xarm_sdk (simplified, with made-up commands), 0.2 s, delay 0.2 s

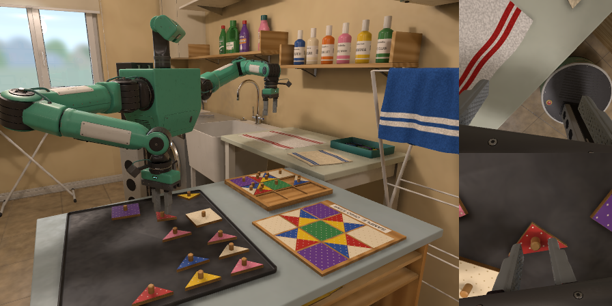R 422 -457 37, -1 0 -100, -100 -4 1, 31. L 406 411 222, 0 0 -100, 0 -100 0, 110. Base. Camera 1021 -1093 439, -48 84 -26, 87 50 -1
right.set_servo_cartesian([422.5, -456.9, 37.2, 179.5, 0.1, -87.9])
right.set_gripper_position(237)
left.set_servo_cartesian([405.5, 411.2, 221.9, 180.0, 0.1, 0.1])
left.set_gripper_position(850)
base.move(0.0, 0.0, 0.0)

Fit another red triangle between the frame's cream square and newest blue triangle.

right.set_servo_cartesian([422.5, -457.1, 28.2, 179.5, 0.1, -87.9])
right.set_gripper_position(0)
left.set_servo_cartesian([405.3, 411.2, 222.0, 180.0, 0.0, 0.1])
